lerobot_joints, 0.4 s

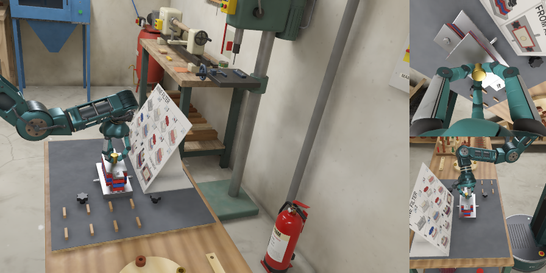R joints -9 33 71 40 -103 95, 535 143 117, 0 -1 -100, 24 -97 1, 15, tips 0 -15 152, 15 9 152, -14 8 152. Torso joints 736. Base. Camera 304 -897 757, 44 78 -44, 90 -42 14
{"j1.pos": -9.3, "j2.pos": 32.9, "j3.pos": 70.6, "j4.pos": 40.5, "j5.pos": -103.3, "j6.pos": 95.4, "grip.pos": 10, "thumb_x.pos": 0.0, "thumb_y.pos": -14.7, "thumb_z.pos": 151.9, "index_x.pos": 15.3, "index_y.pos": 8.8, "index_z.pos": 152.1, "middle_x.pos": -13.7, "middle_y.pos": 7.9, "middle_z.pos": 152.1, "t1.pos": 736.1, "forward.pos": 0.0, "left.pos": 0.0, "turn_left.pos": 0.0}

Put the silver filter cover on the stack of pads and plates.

{"j1.pos": -9.4, "j2.pos": 32.7, "j3.pos": 70.7, "j4.pos": 40.4, "j5.pos": -103.1, "j6.pos": 95.3, "grip.pos": 1, "thumb_x.pos": 0.0, "thumb_y.pos": 0.3, "thumb_z.pos": 143.9, "index_x.pos": -8.7, "index_y.pos": -1.2, "index_z.pos": 138.2, "middle_x.pos": 10.4, "middle_y.pos": -2.1, "middle_z.pos": 137.1, "t1.pos": 736.3, "forward.pos": 0.0, "left.pos": 0.0, "turn_left.pos": 0.0}
